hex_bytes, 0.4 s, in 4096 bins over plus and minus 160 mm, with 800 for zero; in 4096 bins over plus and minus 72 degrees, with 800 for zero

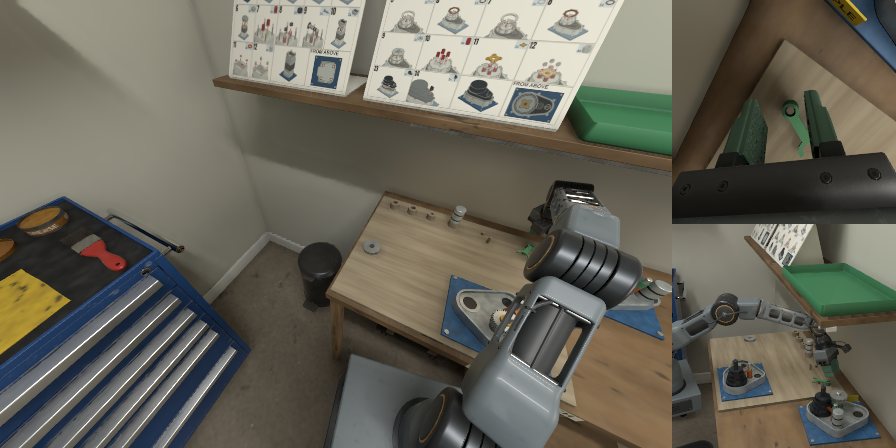R 651 530 463, 36 93 11, 29 0 -96, 37. Base. Camera 1408, 0 72 69, 100 0 0

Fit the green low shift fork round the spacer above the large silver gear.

7E080288D8008008009B1800800800
